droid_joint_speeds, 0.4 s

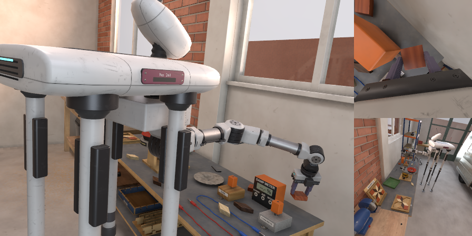R joints 4 94 104 60 99 85 -105, 851 -308 115, 27 22 -94, 64 -77 0, 56. Torso joints 684. Base. Camera -444 -640 646, 74 65 -19, 67 -74 9

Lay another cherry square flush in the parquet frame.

[0.01, 0.37, -0.20, -0.08, -0.21, 0.34, 0.18, 0.59, 0.000, 0.000, 0.000, 0.000]
